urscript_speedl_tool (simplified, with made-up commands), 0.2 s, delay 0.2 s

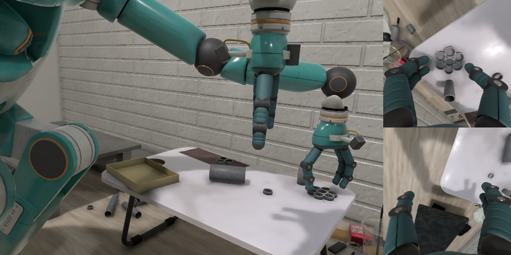R 117 101 474, 0 100 0, 27 0 96, 126, tips 0 -75 146, 12 74 147, -12 74 147. L 327 269 667, 1 100 1, -96 1 -29, 69, tips 0 44 145, 12 -42 146, -12 -42 146. Camera 560, 1 21 98, 100 -3 0

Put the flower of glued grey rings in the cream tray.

right: speedl(in_tool([0.000, 0.000, 0.000, 0.00, 0.00, 0.00]), a=5)
right: rq_move(0)
right: set_thumb([0.000, 0.000, 0.000])
right: set_index([0.000, 0.000, 0.000])
right: set_middle([0.000, 0.000, 0.000])
left: speedl(in_tool([0.000, 0.004, 0.022, 0.00, 0.00, 0.00]), a=5)
left: rq_move(115)
left: set_thumb([0.000, 0.000, 0.000])
left: set_index([0.000, 0.000, 0.000])
left: set_middle([0.000, 0.000, 0.000])
